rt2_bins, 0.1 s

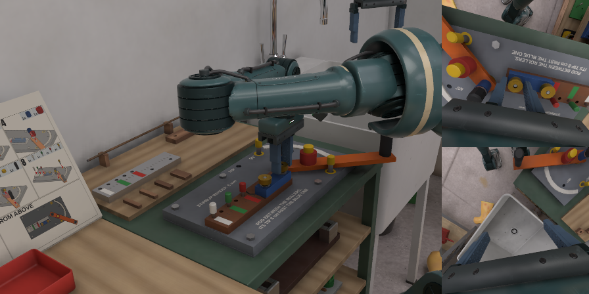R 480 1 265, 0 0 -100, 0 100 0, 110. L 275 331 57, 1 -1 -100, -60 80 -1, 34. Base. Camera -681 700 581, 88 -21 -42, -26 -97 -5

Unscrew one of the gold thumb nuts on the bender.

0 128 128 128 128 128 128 0 128 128 128 128 127 83 176 128 128 128
